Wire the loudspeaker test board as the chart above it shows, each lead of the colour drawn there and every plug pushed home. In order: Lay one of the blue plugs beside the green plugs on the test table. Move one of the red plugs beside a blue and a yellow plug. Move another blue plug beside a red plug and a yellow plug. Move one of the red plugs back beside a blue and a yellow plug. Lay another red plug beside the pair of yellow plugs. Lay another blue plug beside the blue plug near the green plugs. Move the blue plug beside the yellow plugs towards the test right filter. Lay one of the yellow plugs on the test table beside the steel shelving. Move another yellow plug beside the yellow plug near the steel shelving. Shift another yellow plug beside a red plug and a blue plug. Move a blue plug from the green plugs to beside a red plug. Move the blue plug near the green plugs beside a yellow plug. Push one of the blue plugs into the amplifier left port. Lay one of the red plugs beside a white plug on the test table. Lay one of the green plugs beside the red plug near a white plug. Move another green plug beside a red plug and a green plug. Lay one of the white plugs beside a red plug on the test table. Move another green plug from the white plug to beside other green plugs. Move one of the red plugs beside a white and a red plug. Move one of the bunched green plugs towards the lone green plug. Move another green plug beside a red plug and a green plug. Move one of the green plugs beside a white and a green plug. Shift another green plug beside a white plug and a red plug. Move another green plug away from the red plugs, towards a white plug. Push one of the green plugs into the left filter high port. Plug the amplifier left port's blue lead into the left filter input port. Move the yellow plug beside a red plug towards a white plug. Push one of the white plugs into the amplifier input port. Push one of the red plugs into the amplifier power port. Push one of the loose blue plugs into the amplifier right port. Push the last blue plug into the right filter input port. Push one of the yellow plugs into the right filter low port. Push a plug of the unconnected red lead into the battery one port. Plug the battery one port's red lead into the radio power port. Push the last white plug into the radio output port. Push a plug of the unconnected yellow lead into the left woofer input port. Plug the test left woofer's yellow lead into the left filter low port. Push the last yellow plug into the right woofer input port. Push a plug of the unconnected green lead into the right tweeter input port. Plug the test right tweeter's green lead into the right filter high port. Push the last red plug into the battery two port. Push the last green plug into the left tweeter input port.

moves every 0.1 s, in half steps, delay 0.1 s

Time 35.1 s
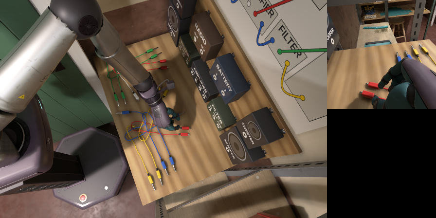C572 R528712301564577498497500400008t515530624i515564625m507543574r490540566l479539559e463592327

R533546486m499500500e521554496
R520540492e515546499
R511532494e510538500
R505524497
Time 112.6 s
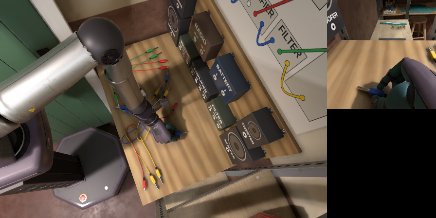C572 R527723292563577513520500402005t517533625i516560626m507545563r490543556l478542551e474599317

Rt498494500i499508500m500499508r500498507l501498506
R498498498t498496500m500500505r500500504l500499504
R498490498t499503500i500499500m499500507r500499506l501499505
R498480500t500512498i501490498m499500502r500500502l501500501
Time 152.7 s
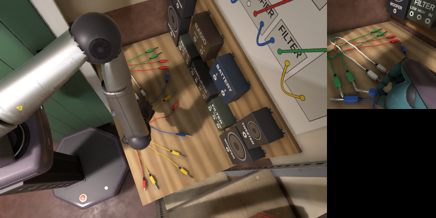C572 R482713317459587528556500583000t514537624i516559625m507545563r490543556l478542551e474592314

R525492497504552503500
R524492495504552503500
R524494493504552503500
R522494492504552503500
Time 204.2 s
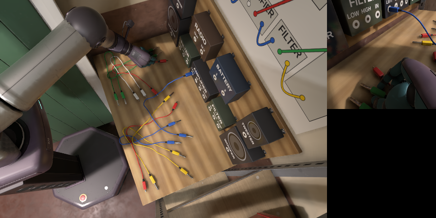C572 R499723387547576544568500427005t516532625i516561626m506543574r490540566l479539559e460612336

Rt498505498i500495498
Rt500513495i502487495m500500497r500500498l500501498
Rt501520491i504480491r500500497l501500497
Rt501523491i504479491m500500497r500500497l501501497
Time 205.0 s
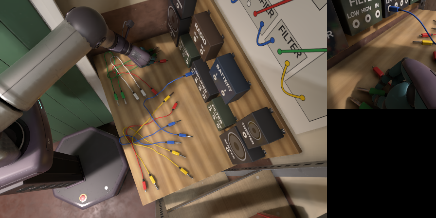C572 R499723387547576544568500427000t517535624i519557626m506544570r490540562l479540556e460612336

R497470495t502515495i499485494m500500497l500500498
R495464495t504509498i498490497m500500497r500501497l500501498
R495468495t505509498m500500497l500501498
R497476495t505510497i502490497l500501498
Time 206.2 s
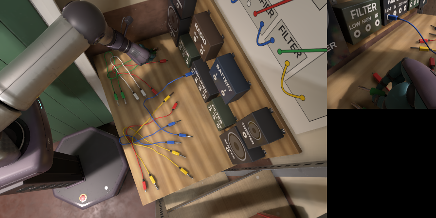C572 R499717386547577544568500427001t517535625i516558626m506545563r490542556l478542551e460606335

R500494469500524500500
R501492457500534500500
R500494449500542500500
R499494447500546500500
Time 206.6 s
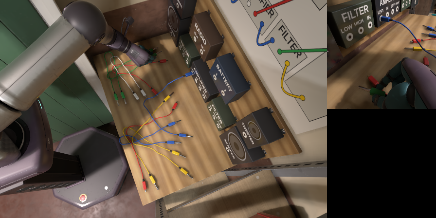C572 R499716383551577539560500420001t517535625i516558626m506545563r490542556l478542551e461606334

R497496446500548500500
R497498446500550500500
R497502446500550500500
R496502448500550500500
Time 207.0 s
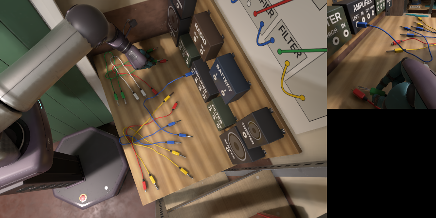C572 R499716374559577525539500408001t517535625i516558626m506545563r490542556l478542551e462608334

R498504449500550500500
R498504449500550500500
R498508449500550500500
R498508451500550500500
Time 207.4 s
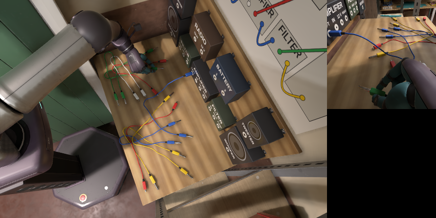C572 R500716366564577508513500401001t517535625i516558626m506545563r490542556l478542551e464612332

R500512451500548500500
R501516455500542500500
R506520462500532500500
R510524469500522500500
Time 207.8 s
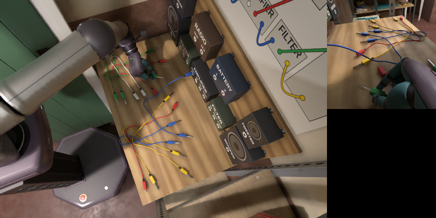C572 R500718358564577492487500401001t517535625i516558626m506545563r490542556l478542551e466616331

R512522480
R511518486t501507498i501492497r500501500
Rt500502499i500497499
Rt500499500i500501500r500499500
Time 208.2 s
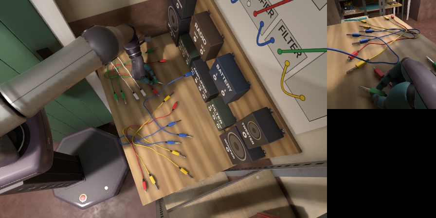C572 R501722354563577486477500403001t517535625i516558626m506545563r490542556l478542551e467621329

Rt500497500i500503500r500499500
Rt500496500i500505500
Rt499492499i499509499m500500502r500500503l500500503
Rt499495500i499506500m500499507r500499504l500499503
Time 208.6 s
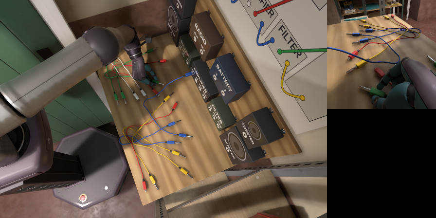C572 R502723354563577485477500403006t516532625i516561626m506545563r490542556l478542551e467621329

Ri499503500m500499505r500499507l501498506
Rl500499503
R498492498m500499504r500500504l500500503
R498480498i499499500r500500502l500500502
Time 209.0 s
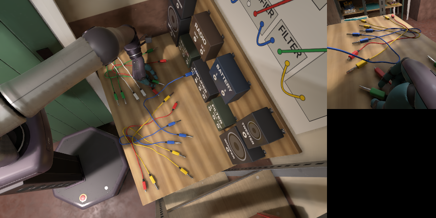C572 R502722354563577486477500403013t516527625i515567626m506544568r490541563l478540556e467621329

R494458499r500500502
R490438500i500499500m500500502
R485432501m500501502l501500501
R485440501
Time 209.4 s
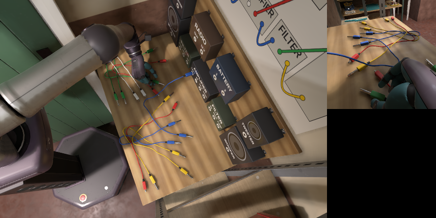C572 R501718354563577486478500403013t516527625i515567626m506542572r490541565l478540558e467617329

R490460500
R494478499l500499501
hold
hold
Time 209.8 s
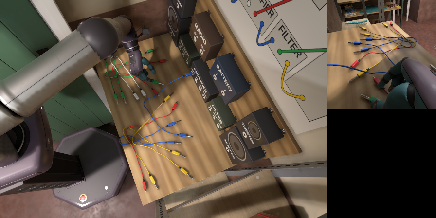C572 R499710355563577486478500403013t516527625i515567626m506543574r490541566l479539559e468611328

hold
R498486498
R498470498
R498440498
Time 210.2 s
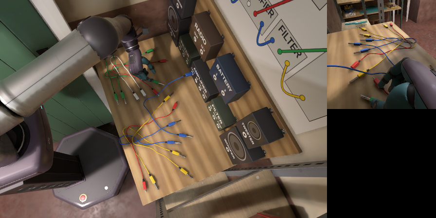C572 R499709355563577486477500403013t516527625i515567626m506543574r490541566l478539560e468610328

R499414496t500501500
R502394488500496500500
R506390479500490500500
R516406460500482500500
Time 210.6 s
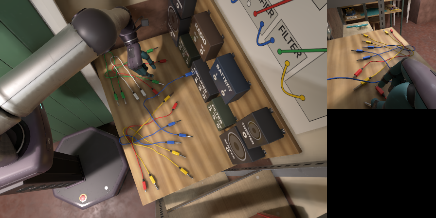C572 R499699354563577486478500402012t516527625i515567626m506543574r490541566l478539560e469602325

R523428446500472500500
R527456440500462500500
R525478448500454498500
R515490479500450500500
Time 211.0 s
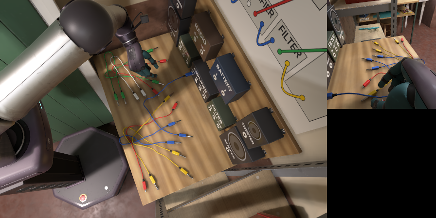C572 R503686347564577496494501400012t516528625i515567626m506543574r490541566l478539560e470587317

R502498511500448500500
R490504547500446500500
R482510570500446500500
R475522581500446500500
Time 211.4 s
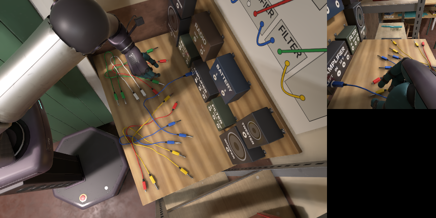C572 R504686350563576514522501402012t516528625i515567626m506543574r490541566l478539560e469581313

R471534582500446500500
R471548580500446500500
R472558578500446500500
R472562574500446498500
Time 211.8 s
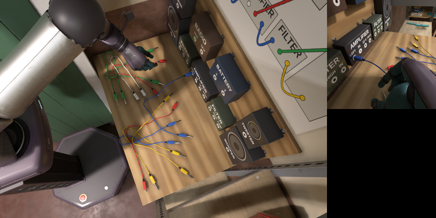C572 R500691364556577531549500413012t516528625i515567626m506543574r490541566l478539560e467583318

R472564574500446498500
R472564574502446500500
R472564574502446500500
R474560568500450500500
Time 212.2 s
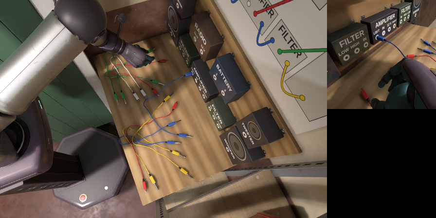C572 R495702376545576546572500430012t516528625i515567626m506543574r490541566l478539560e465590324

R478554559500454500500
R482540547500464500500
R487528532500474500500
R492514517
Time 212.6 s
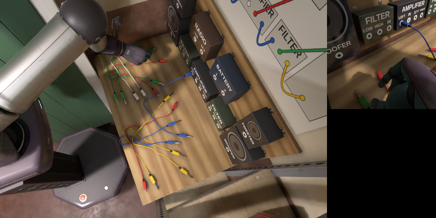C572 R492710386533577555586500449012t516528625i515567626m506543574r490541566l478539560e464596328

R496506507
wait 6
R500498498
hold
hold
R504504503t499497500i500502500
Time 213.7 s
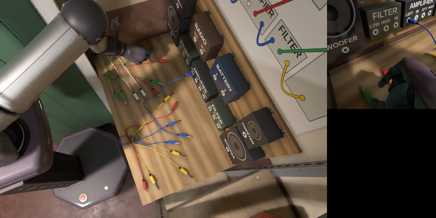C572 R491712388530577557588500453012t516528625i515567626m506543574r490541566l478539560e464598329

R506510511
R512522523
R514532530
R515540528
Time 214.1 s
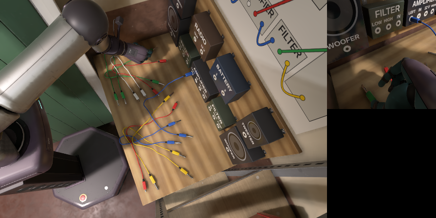C572 R492714390530577557588500453016t515525625i515568626m506543574r490541566l478539560e464600330

R512540523
R507536514
R503530507
R502522502
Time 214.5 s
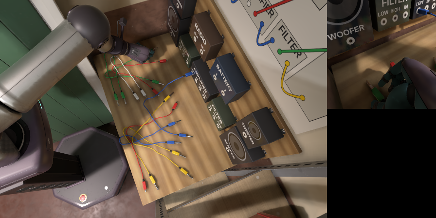C572 R494720394530577557588500453016t515525625i515568626m506543574r490541566l478539560e463607332

R500514498
R498506498
R498502498
hold
Rt499506500i500493500
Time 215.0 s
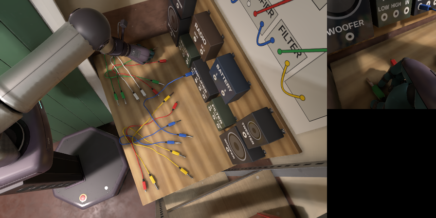C572 R494722394530577557588500453016t516525625i515568626m506543574r490541566l478539560e463609333

hold
Rt499506500i500493500
Rt500506499i501492499
Rt499506499i501492499
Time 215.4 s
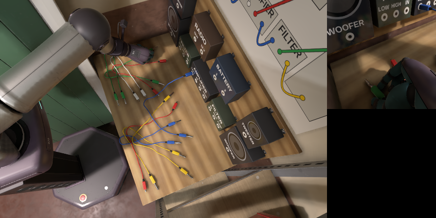C572 R494722395531576557588500453008t516530625i515562626m506543574r490541566l478539560e463610333

Ri501492500
Rt499504499i500496499
Rt500512496i502489495m500500498r500500498l501501498
Rt501520493i503482491m500500497r500500497
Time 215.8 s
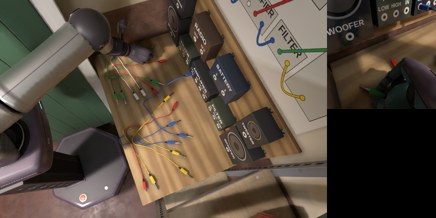C572 R494723395531576557588500453003t516532625i516557626m506543574r490541566l478539560e463610333

Rt502521492i504480491m500500497l501500497
R498496498t501521492m500500497r500500497l501500497
R498492498m500500497r500500497
R499484496t501520493m500500497l500500498
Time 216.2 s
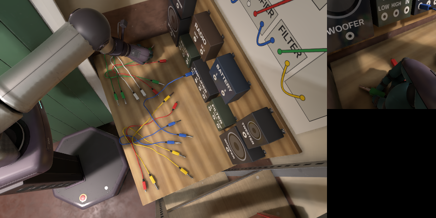C572 R494723395530577557588500453001t516534624i516556625m506544570r490540562l479539556e463610333

R499474496t501513496i502485495m500500497r500500497l500500498
R499466496t502508498i502491497m500500497l500500498
R497466493m500500497r500501497l500501498
R497472493m500500497l500501498
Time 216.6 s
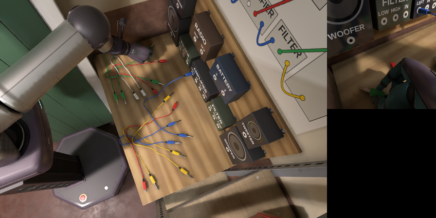C572 R494719394530577557588500453002t515533624i516557626m507544566r490540559l479540553e463607332

Ri501491497m500500497r500501498
hold
Rm500501499r500501499l500501499
hold
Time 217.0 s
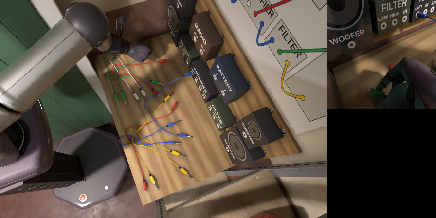C572 R494717394530577557588500453002t515533624i516557626m507544563r490541557l479541552e463604332

hold
R500496490502506500500r499501499
R500496480502514500500
R499496463500526500500
R500496449500536500500
